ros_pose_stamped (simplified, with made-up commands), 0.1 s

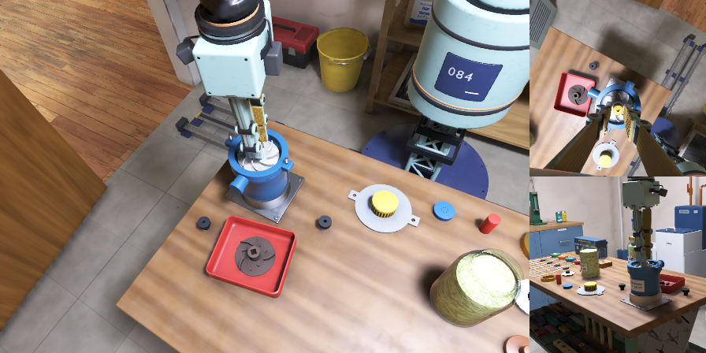R 631 -296 977, 0 0 -100, -94 -34 0, 30. Camera 955 -18 1481, -43 -36 -83, -51 85 -11
pose: {position: {x: 0.6314, y: -0.2957, z: 0.9772}, orientation: {x: 0.819, y: -0.573, z: -0.002, w: 0.000}}
gripper: {position: 0.0298}

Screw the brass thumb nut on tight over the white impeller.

pose: {position: {x: 0.6313, y: -0.2957, z: 0.9774}, orientation: {x: 0.909, y: -0.416, z: -0.002, w: 0.001}}
